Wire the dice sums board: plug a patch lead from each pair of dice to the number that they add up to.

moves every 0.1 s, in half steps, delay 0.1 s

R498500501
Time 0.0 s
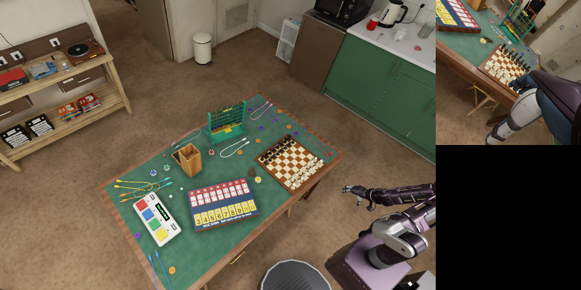C554 R674804385500600500444500583080t513490603i518589604m503590605r489590602l476588586e725708348

Rm500499500
Ri498500500m500484499r500491501l500498501
Ri496500500m500463488r500464495l502480506
Ri496500500m501453468r502446473l505455497
Ri497500500m502465463r502457456l506449473
Rl503468461
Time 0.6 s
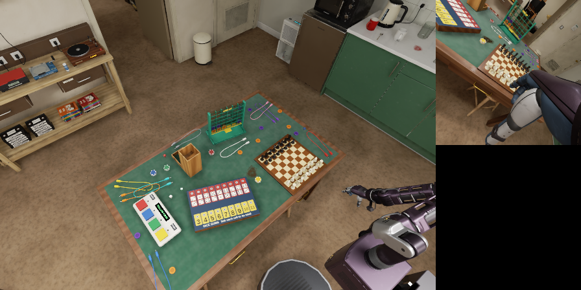C554 R674804385500600500444500583062t513490603i514589604m504540577r491536577l481542582e726708348

Rm501496489l502490471
Rm500499494l500500486
Rr500500496
Rm500500497r500500498l500500498e506506492
Rr500500498l500500499e514514484
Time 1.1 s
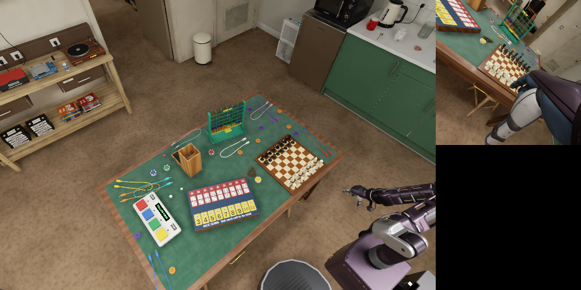C554 R674804385500600500444500583060t513489603i513589604m505536563r491533558l482532551e726708348

Rr500500499e522526473
Re523530471
Re525534469
Rr500501499e521534471
Re523534469
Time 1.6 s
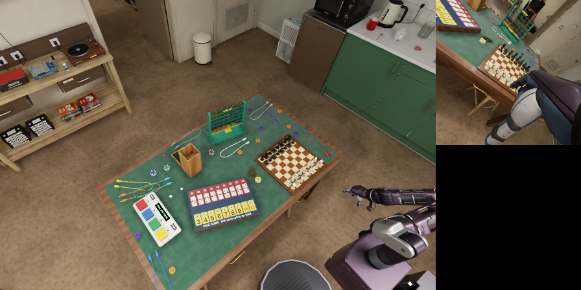C554 R674804385500600500444500583060t513489603i513589604m505536563r491533556l482532550e730714343

R498500499e519538470
Re513528478
hold
hold
hold
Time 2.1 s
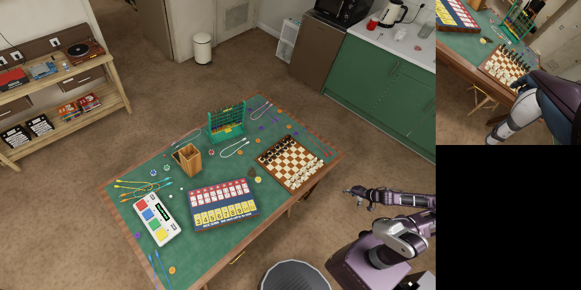C554 R674804385500600500444500583060t513489603i513589604m505536563r491534555l482532550e734721337

hold
R495502503
R488506509500496500500
R480510518502492501500
R470516527502490501500e499532533
R458520536504486501500e494544547
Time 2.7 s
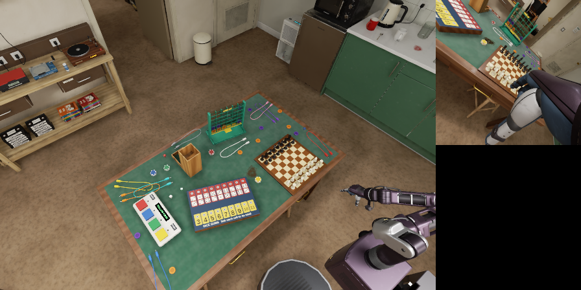C554 R672806387499600501441499581060t513489603i513589604m505536563r491534555l482532550e733722340

R446524546504482501500e487552561
R433526553506478500500e480556572
R419526559509476502500e467560584
R401524564511472501500e455558593
R387520566515470500500
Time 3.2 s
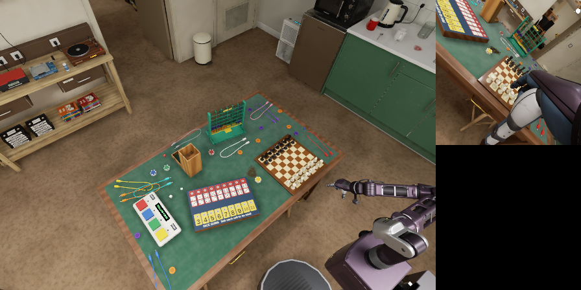C554 R658812399498600505428495570060t513489603i513589604m505536563r491534555l482532550e729735355

R371512568516466498500
R357504563518464497500e409550601
R342494559520462497500e393534601
R334480553524462496500e378520595
R323468543528460495500e368512585
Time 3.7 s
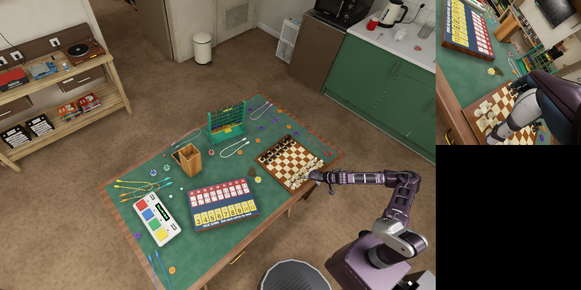C554 R625814415496598517411489545060t513489603i513589604m505536563r491534555l482532550e710747379

R322458531529460494500e360496573
R319446520531460494500
R326438507533462491500
R331432494533464491500
R342428482533466493500e365460515
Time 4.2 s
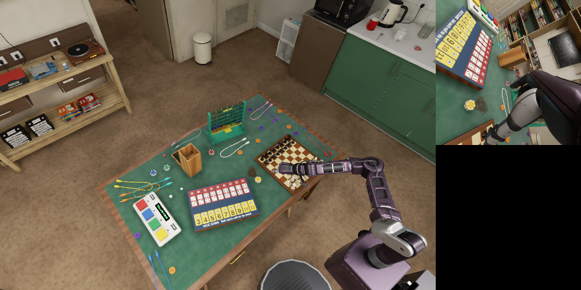C554 R583802422493592539401488511060t513489603i513589604m505536563r491534555l482532550e676746396

R350426474533468493500e369456504
R367428467533472493500e382454492
R382432461529476494500e396456484
R398438459528478495500
R417448460524482496500
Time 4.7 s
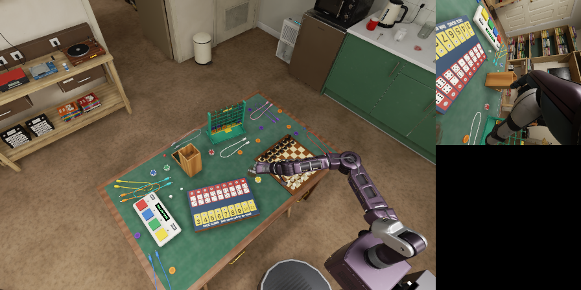C554 R550785416487580558401495485060t513489603i513589604m505536563r491534555l482532550e645736396

R432454464520484497500
R449466470516488498500
R465476478510492499500
R482488486
hold
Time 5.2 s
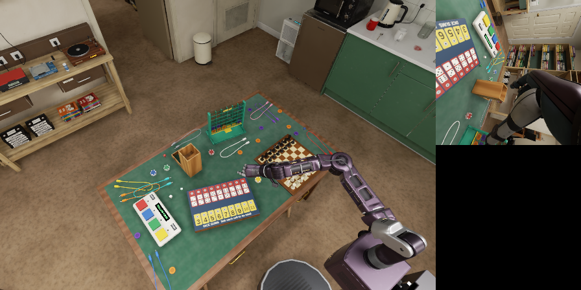C554 R536777409482572567403500474060t513489603i513589604m505536563r491534555l482532550e632730392

hold
R501498498
hold
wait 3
R500498494
hold
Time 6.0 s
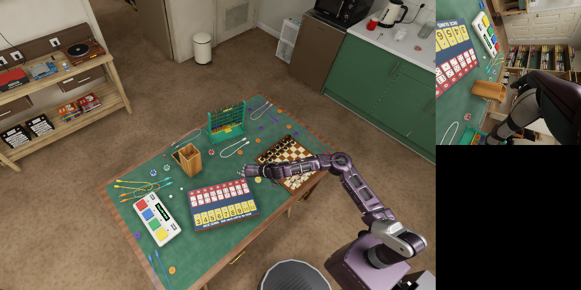C554 R536776409482572567403500474060t513489603i513589604m505536563r491534555l482532550e631730391

R499498496502500499500
R499498498
hold
Rt500504501i500496501
Rt500512501i500489501
Rt500512501i500485501
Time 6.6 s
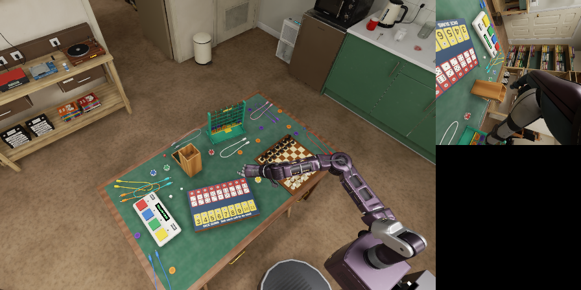C554 R536776409482572567403500474057t513492604i513586605m505536563r491534555l482532550e631730391

R499498496t500513500i500487500
Rt500511500i500488500
Rt500512500i500488500
Rt500513500i500488500
Rt500510500i500490500
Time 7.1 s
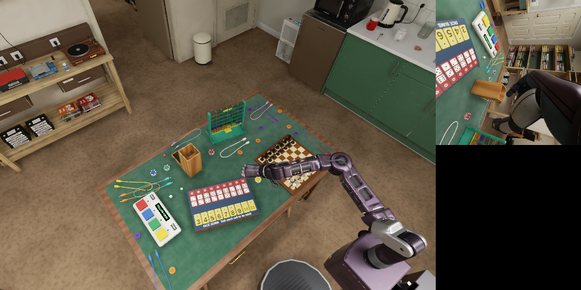C554 R536776409482572567403500474026t513511605i513564605m505536563r491534555l482532550e631730391

Rt500509500i500495500
R499500496t500502499i500496499
Rt501516496i502482495m500500498r500500498l501501498
R499502496t500504499i500495499m500500499r501500500l501500499
R501508496t501515496i502487496m500500498r500500498l501500498e499502498
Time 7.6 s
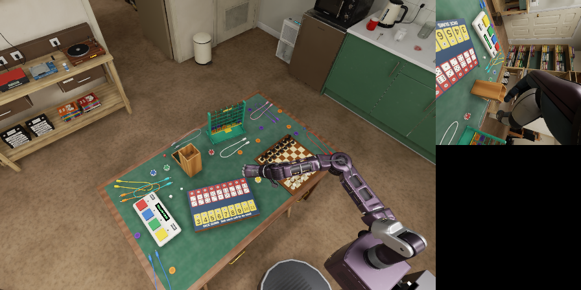C554 R536776409482572567403500474001t513528603i514547603m505536561r492534555l482533549e631730391

R501518496t499494502i498510503m500500501r500500501l500500501e499512498
R499530496e499528498
R499540498e500542500
R499552498e500552500
R499560498i500501500e501560502
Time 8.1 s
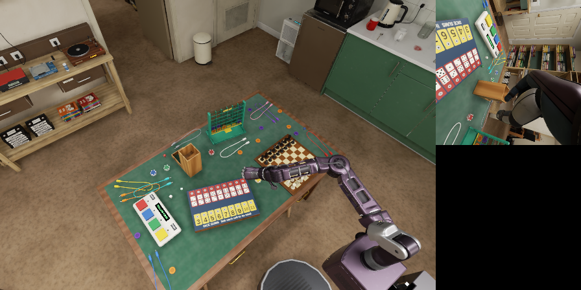C554 R536783409482572567403500474010t512523604i512556606m505536562r492534555l482533550e631735391

R499558496e498556501
R499550496e500550500
R501550496e500550500
R501548498e500550500
R499550498e500550500
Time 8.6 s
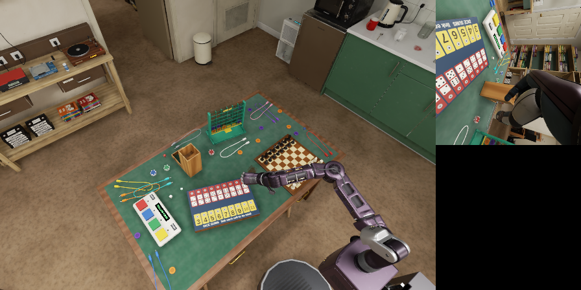C554 R536796409482572567403500474011t512522605i513556606m505536562r492534555l482533550e631748391

R499546498e500548500
R499546496e500548500
R499546496e500548500
R499544496e500546500
R499542498e500544500
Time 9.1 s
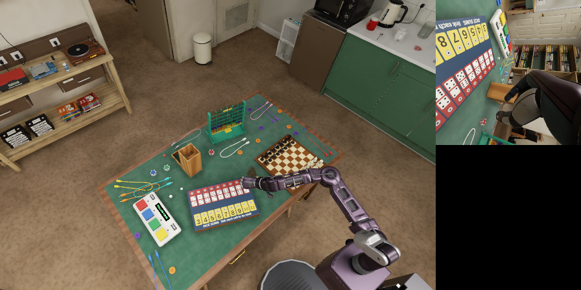C554 R536808409482572567403500474011t512522605i513556606m505536562r492534555l482533550e631759391

R499542498e500544500
R501544498e500546500
R501544496e500546500
R499544496e500546500
R499542496e500544500
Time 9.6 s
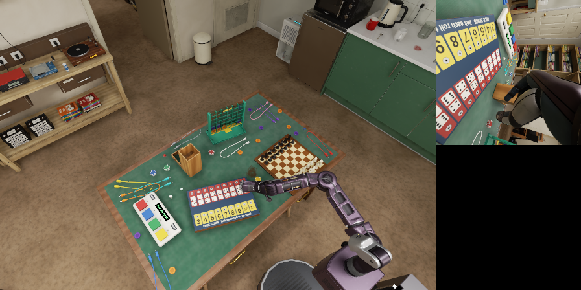C554 R536819409482572567403500474011t512522605i513556606m505536562r492534555l482533550e631770391

R499542498e500544500
R499542498e500544500
R499538498e500540500
R499528498e502532499
R501516496e502522499
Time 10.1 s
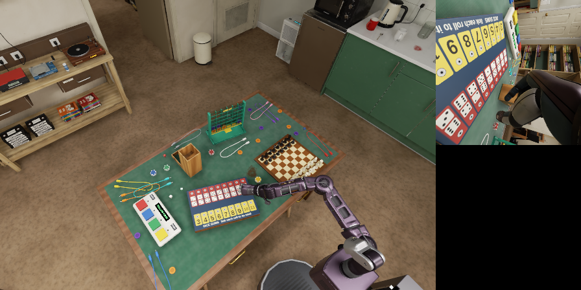C554 R536829409482572567403500474011t512522605i513556606m505536562r492534555l482533550e631782391

hold
R499500498
R499500498
hold
hold
hold
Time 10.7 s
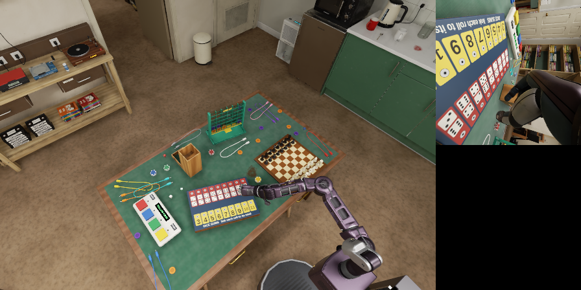C554 R536830409482572567403500474011t512522605i513556606m505536562r492534555l482533550e631783391

B501504501
B502512504
B504521507
B505530510
B507539513
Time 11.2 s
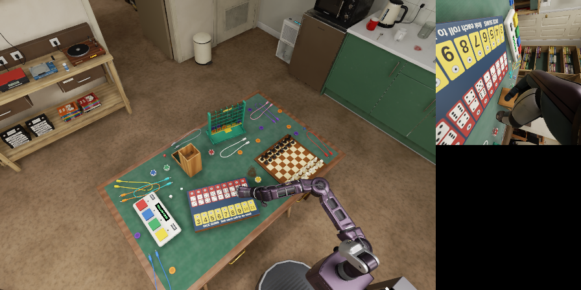C554 R529830405481572567404500473011t512522605i513556606m505536562r492534555l482533550e626783389

B508548515
B509555518
B509560519
B510565521
B511569522
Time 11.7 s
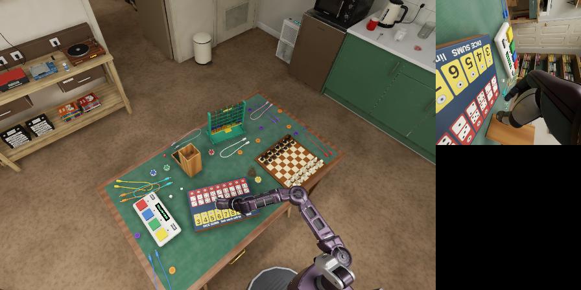C554 R497830387477572566406500467011t512522605i513556606m505536562r492534555l482533550e597783377

B511572524
B511572524
B511573524
B511571523
B511569522
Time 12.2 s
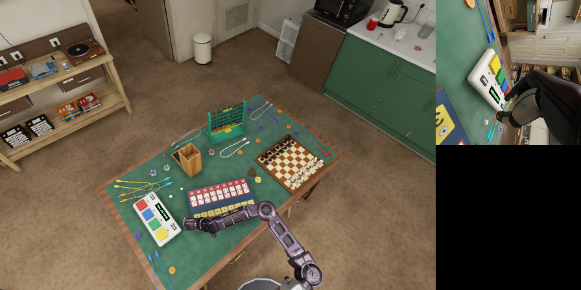C554 R456830358472572564409500459011t512522605i513556606m505536562r492534555l482533550e557783357

B511565521
B510561520
B509555518
B508547515
B506539512
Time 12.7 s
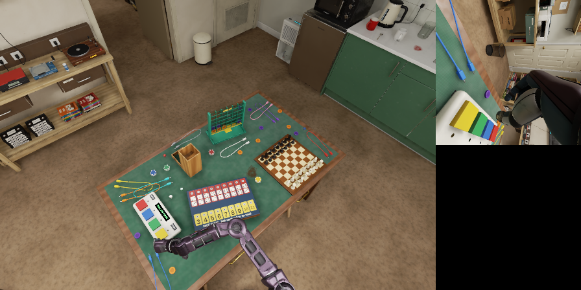C554 R422830331467572562412500453011t512522605i513556606m505536562r492534555l482533550e522783337

B505530510
B503521507
B502511504
hold
hold
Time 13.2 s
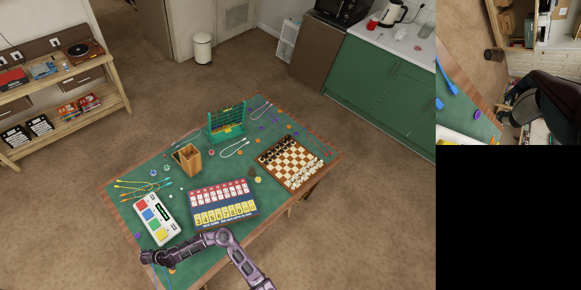C554 R410830320466572561413500451011t512522605i513556606m505536562r492534555l482533550e507783327

hold
hold
hold
hold
hold
R498524494
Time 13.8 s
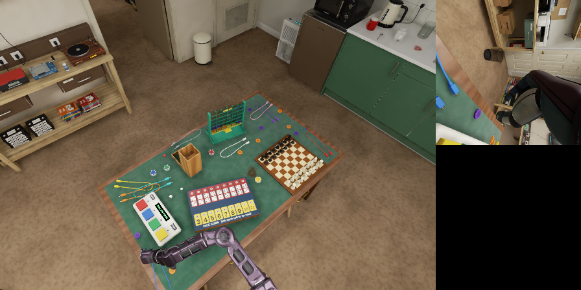C554 R411830320466572561413500451011t512522605i513556606m505536562r492534555l482533550e507783327

R495550489
R493578483
R493588481
R493582483
R494564487
